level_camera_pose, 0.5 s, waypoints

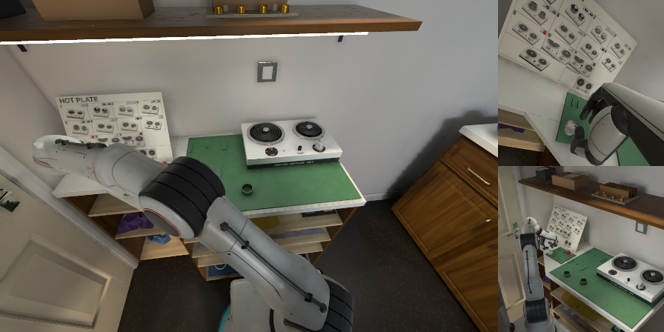R -462 576 481, 1 100 0, 15 0 99, 7, tips 25 46 155, 25 87 157, 9 62 106, -14 57 94, -31 55 85. Base. Head -7 46. Camera 631, 0 72 70, 100 0 0
R385644370501600500515500599007t500500500i500500500m500500500r500500500l500500500 B500500500 E500500

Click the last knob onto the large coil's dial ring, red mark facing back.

R383653371500600500515500599007i500499499r500500501
